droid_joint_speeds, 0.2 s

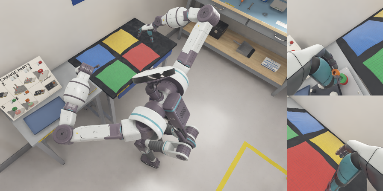R joints 47 137 -41 115 -29 19 152, 544 -630 959, 0 0 -100, 100 0 0, 119, tips 21 -14 152, 30 130 154, 6 130 155. L joints 118 38 -72 115 58 -85 59, 742 26 927, 0 -1 -100, -97 24 0, 23, tips 22 -36 153, 30 -78 154, 5 -79 154. Torso joints 277. Base. Camera -53 646 2158, 21 -50 -84, -87 -48 7

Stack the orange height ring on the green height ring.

[0.00, 0.00, 0.00, 0.00, 0.00, 0.00, 0.00, 0.00, 0.000, 0.000, 0.000, 0.000, 0.000, 0.000, 0.000, 0.000, 0.000, -0.03, 0.00, -0.01, 0.01, -0.03, 0.02, 0.01, 0.93, -0.004, 0.011, 0.005, 0.000, -0.010, 0.005, 0.000, -0.010, 0.000, 0.000, 0.000, 0.000, 0.00]
